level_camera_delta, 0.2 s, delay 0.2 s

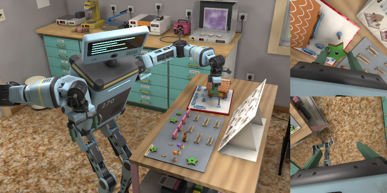R -297 751 1041, 0 100 0, -66 0 -75, 110. L 398 884 1610, 0 100 1, -3 1 -100, 60. Base. Camera 1012, -2 49 87, 100 4 0

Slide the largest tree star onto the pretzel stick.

R500500500 L532506500498501500490
